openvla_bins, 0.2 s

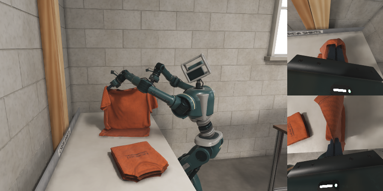R 43 -61 1749, -47 88 6, -27 -21 94, 3. L -303 -55 1704, -78 55 31, 21 -23 95, 3. Base. Camera 1527, 0 -97 -23

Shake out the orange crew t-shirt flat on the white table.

128 128 128 128 128 128 1 128 128 128 128 128 128 1 128 128 128
